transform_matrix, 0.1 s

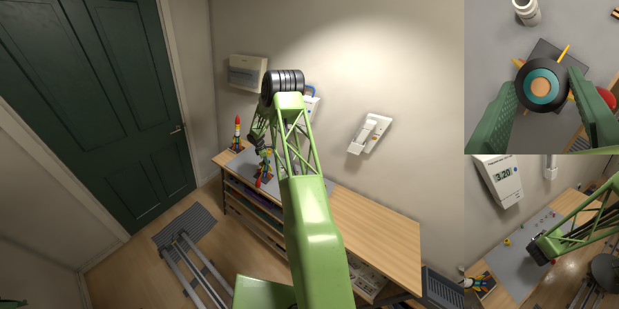R 908 118 178, 10 -41 -91, -97 -23 0, 53. Base. Camera 24 210 931, 76 14 -63, 18 -98 0
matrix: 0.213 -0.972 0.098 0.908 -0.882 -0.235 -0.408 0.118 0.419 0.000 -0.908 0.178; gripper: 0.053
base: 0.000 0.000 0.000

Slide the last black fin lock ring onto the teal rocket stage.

matrix: 0.215 -0.972 0.099 0.908 -0.883 -0.236 -0.406 0.118 0.418 0.000 -0.908 0.173; gripper: 0.043
